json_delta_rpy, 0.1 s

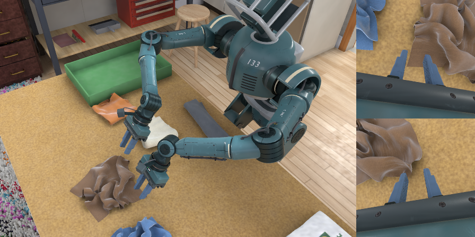R 610 -34 51, 58 3 -81, -1 -100 -5, 32. L 643 162 38, 53 -5 -85, 0 -100 6, 32. Base. Camera 871 787 999, -37 -62 -69, -86 51 1

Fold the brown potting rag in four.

{"left": {"position": {"x": -0.9, "y": -0.2, "z": -2.1}}}
